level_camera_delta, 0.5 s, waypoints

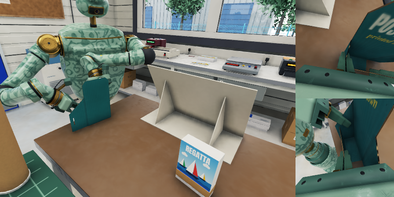R -284 364 642, 56 64 53, 67 2 -74, 1. L -188 342 695, 45 77 -45, -71 0 -70, 1. Base. Camera 429, 1 43 90, 100 -3 0

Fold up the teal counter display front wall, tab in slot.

R500500498500500500499 L501505498501494501499 B500500500
